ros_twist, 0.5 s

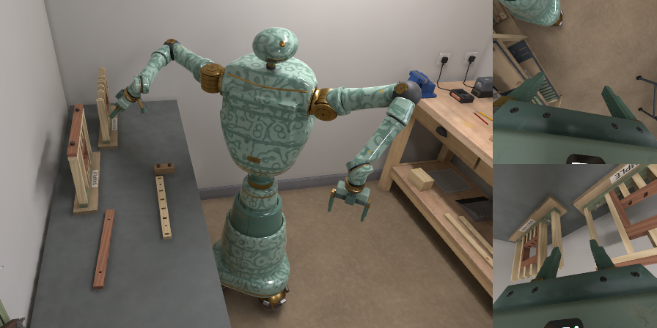R 196 -639 1091, 7 -64 -76, 99 13 -1, 56. L 310 422 1008, 0 0 -100, 1 100 0, 110. Base. Camera 1488 399 2021, -76 -25 -60, -35 93 7

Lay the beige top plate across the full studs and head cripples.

right_twist: {linear: {x: 0.094, y: 0.140, z: -0.071}, angular: {x: 0.09, y: 0.03, z: 1.10}}
right_gripper: {position: 0.056}
left_twist: {linear: {x: 0.000, y: 0.000, z: 0.000}, angular: {x: 0.00, y: 0.00, z: 0.00}}
left_gripper: {position: 0.110}
cmd_vel: {linear: {x: 0.000, y: 0.000}, angular: {z: 0.000}}
